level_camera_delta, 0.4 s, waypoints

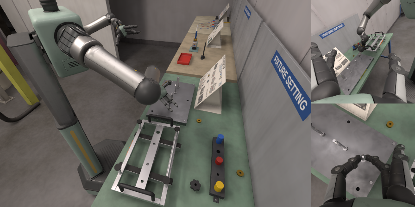R 77 655 782, 57 81 14, 30 -4 -95, 6, tips 0 -13 145, 23 83 144, 0 11 146, -23 86 142. L -213 343 1093, 38 14 -91, -86 42 -30, 126, tips 0 76 145, 23 -103 129, 0 -74 147, -23 -103 129. Base. Camera 772, -1 66 75, 100 2 0

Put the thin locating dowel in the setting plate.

R499507500500500500494t500505498i500503498m500492497r500500500 L500500500500500500500t500500500i500500500r500500500 B500500500
